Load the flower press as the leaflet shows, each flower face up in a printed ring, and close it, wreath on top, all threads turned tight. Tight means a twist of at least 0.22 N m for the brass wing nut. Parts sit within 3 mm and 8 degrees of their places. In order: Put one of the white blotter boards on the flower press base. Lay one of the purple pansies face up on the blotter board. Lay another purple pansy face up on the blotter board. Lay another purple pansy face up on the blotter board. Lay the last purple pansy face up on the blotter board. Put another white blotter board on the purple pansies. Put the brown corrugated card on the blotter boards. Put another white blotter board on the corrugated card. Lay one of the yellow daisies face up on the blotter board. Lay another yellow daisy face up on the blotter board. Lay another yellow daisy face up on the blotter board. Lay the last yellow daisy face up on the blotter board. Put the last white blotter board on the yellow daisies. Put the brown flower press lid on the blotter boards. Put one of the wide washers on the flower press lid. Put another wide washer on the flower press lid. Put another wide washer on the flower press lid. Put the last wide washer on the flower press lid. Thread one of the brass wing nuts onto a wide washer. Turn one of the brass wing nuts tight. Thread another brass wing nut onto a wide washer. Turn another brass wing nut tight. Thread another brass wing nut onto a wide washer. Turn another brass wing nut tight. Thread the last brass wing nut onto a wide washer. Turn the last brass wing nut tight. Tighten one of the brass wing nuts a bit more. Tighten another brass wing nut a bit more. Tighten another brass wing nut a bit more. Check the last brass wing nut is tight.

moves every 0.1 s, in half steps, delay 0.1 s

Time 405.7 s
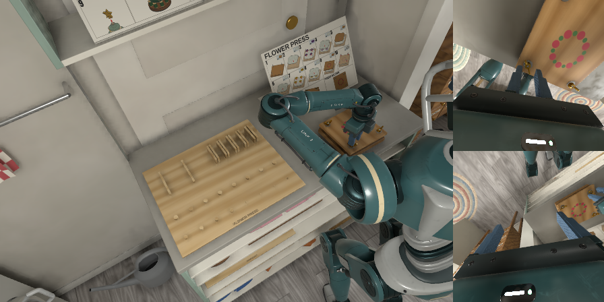C552 R659670420500600501401500485110e727634394 L586728420500600500575499566026e513663404

hold
hold
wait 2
L500504500500452500493
L499510502499410502500
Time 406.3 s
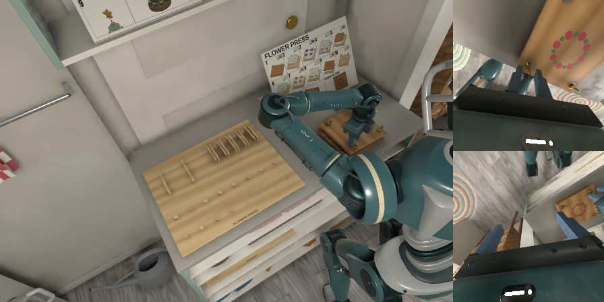C552 R659670420500600501401500485110e727634394 L586728420500600500574500567026e513664404

L499516502499434502500
L499516502500476500494
L500514500
L500510500500500500495
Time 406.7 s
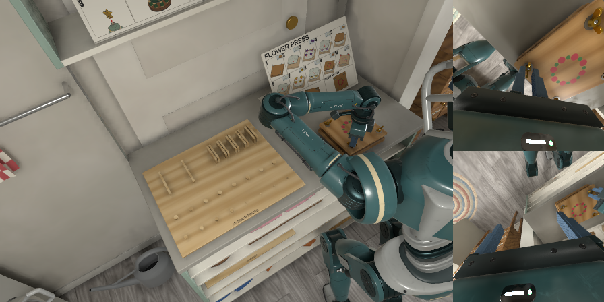C552 R659670420500600501401500485110e727634394 L586731420500600500539500592013e513664404

hold
L500500500500502500497
hold
hold
